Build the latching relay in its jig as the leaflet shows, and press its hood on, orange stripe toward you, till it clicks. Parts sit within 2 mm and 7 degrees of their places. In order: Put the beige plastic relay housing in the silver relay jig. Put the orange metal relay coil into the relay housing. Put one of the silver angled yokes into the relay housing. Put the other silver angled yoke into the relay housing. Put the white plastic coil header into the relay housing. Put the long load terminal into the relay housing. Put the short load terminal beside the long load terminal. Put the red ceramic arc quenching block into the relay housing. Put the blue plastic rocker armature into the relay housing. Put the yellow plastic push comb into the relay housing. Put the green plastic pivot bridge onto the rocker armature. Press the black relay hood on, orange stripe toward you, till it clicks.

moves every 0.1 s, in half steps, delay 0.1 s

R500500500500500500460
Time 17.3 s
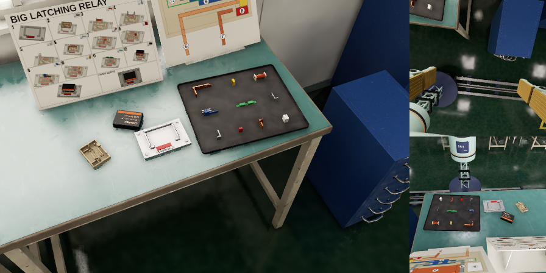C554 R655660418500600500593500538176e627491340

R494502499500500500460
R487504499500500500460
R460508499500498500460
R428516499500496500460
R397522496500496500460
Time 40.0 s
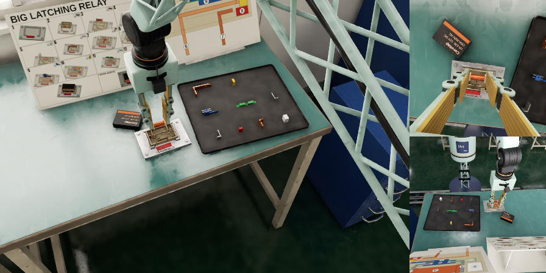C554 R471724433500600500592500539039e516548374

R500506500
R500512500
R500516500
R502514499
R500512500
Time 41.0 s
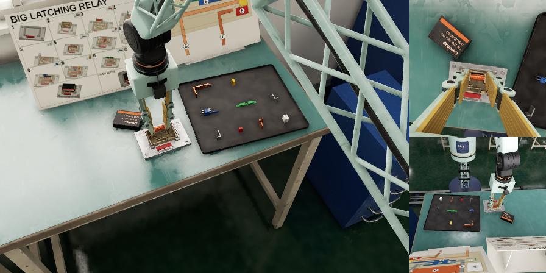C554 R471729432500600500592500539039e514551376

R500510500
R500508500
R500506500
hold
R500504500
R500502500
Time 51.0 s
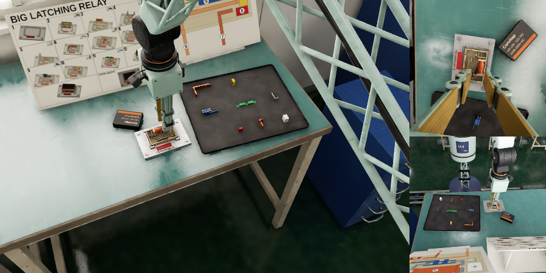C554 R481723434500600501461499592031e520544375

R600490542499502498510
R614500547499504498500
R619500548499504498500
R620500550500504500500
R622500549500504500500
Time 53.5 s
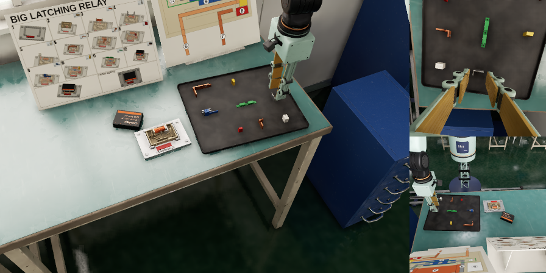C554 R567731469500600500469500595041e578550402

R500512500
R500506500
hold
hold
R500500500500502500482
hold
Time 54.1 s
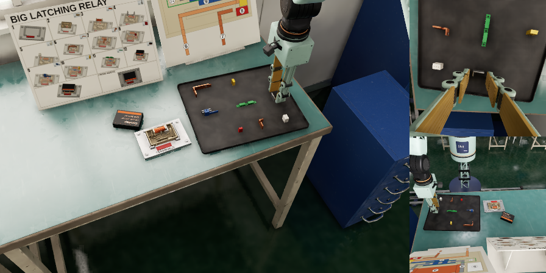C554 R567733469500600500469500595041e578551403

R500500500500500500500
hold
hold
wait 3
R500490500
R496478498
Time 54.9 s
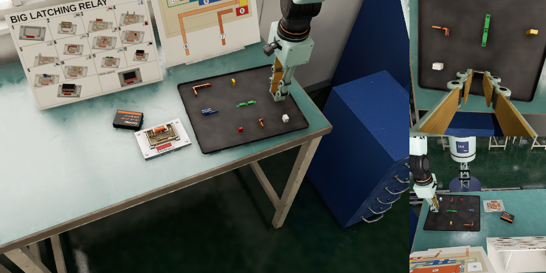C554 R567732469500600500470500595027e578551403

R480456492
R457442484
R425450470499498498500
R398472459499496498500
R381492452497496500500
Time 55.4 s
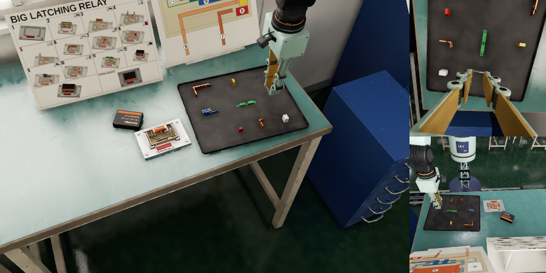C554 R555721465500600501469499595027e569541395

R374496449497496500500
R374500449498496501500
R374502449
R375500451498496504500
R375500451498496504500
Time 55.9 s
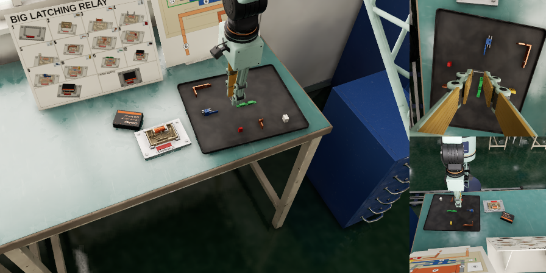C554 R520721450502600501466500594027e546540387

R375500451498496504500
R374502449498496504500
R374500449500496503500
R375500451500496503500
R382500453
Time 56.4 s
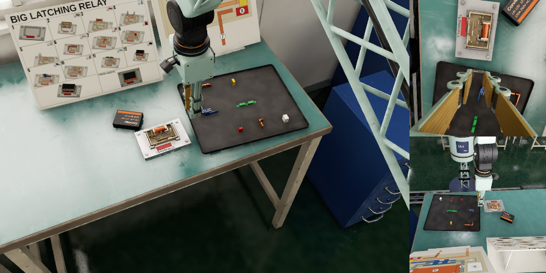C554 R490721438502600501463500593027e525542377

R394502457498496504500
R422510469
R453516482
R480516492
R496510498
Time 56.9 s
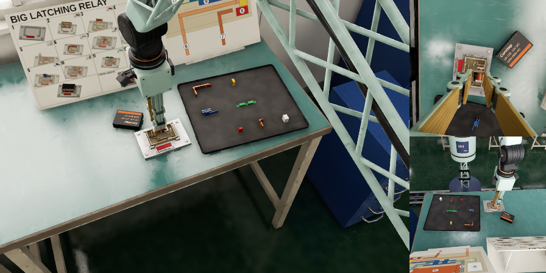C554 R469723430501600500461501592027e514546372

hold
R501502502
hold
hold
R500506500
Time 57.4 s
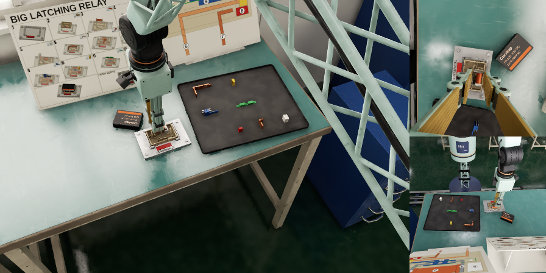C554 R469724430500600500461500592027e515547372

R500512500
R501516502
R501514502
R500512500
R500512500
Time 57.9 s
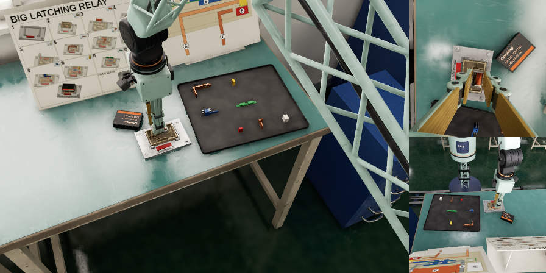C554 R469727430500600500461500592027e514549374

R500512500
R500510500
R500510500
R500510500
R500510500
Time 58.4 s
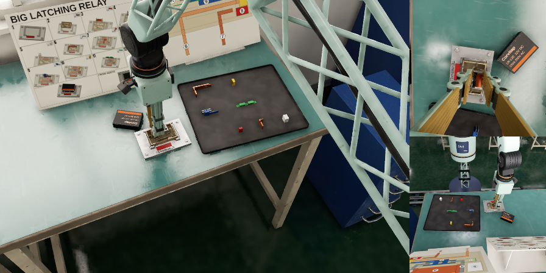C554 R469730430500600500461500592027e513551374

R500510500
R500510500
hold
R500506500
R500502500502500499500
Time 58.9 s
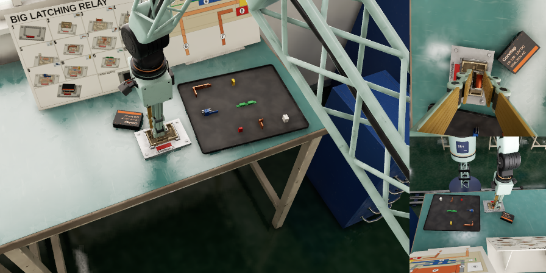C554 R469731430500600499461500592027e513551375

R500500500
hold
hold
R500500500500500500510
R500500500500500500504
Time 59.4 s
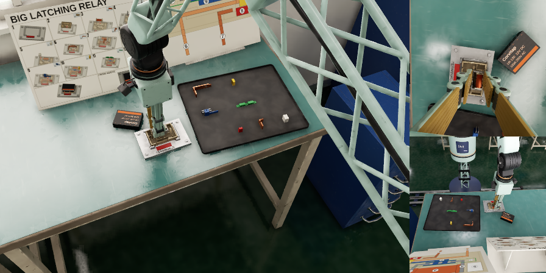C554 R469731430500600500461500592028e513551374

hold
hold
R500496500
R500488500
R508474501
R521460502
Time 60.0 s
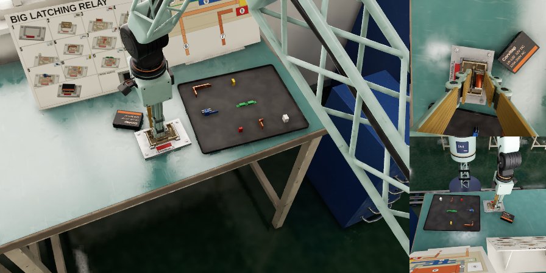C554 R470728430500600500461500592031e514549374

R547460508500502500500
R580476510
R608492515498502501500
R622498514497504500500
R626500516499504498500
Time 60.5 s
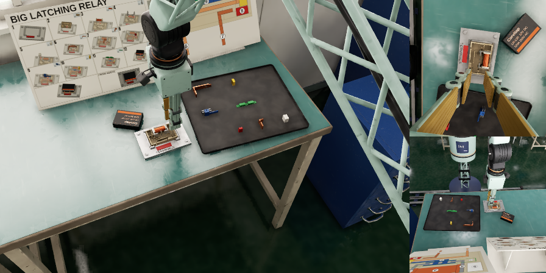C554 R488723432499600501462499593031e528540377

R629500517499504498500
R629500517499504498500
R630500519499504496500
R627500518499504496500
R626500516499504496500
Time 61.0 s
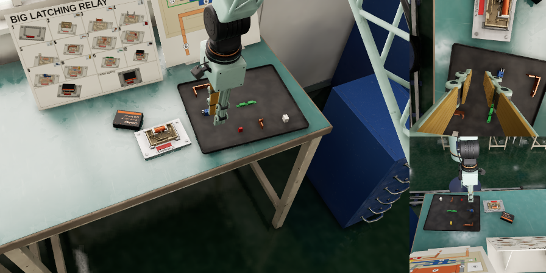C554 R522722437499600500465499594031e549535384

R628500515499504496500
R628500515499504496500
R619500517
R606500516500504497500
R577500512
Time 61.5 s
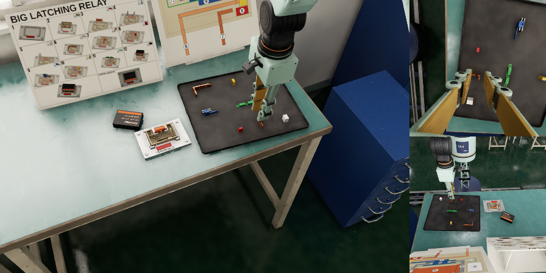C554 R556722442498600500469499595031e570533389

R545500505
R518500502499500496500
hold
hold
hold
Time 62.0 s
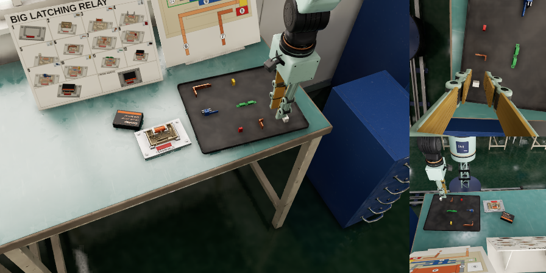C554 R563722443499600500470500595031e574533390

R507508503
R515518504
R519528506
R518534505
R512534504
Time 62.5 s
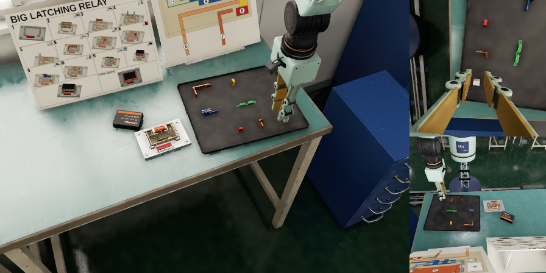C554 R566726443500600500470500595031e576537393

R507532503
R503522500
R500514500
R500506500
hold
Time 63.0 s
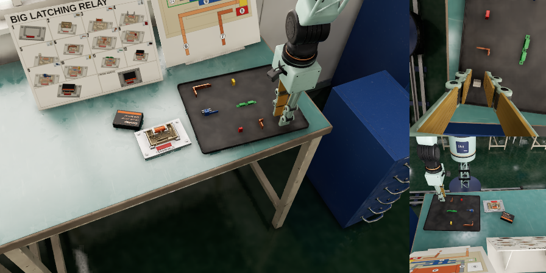C554 R567733444500600500470500595031e576541396

hold
hold
R500500500500500500483
hold
hold
hold
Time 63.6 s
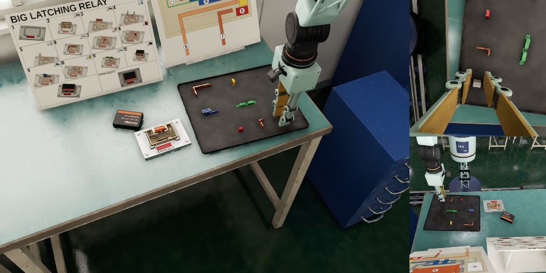C554 R567733444500600500470500595017e576541396

hold
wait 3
R500492500
R496480501
R483460497
R464446494
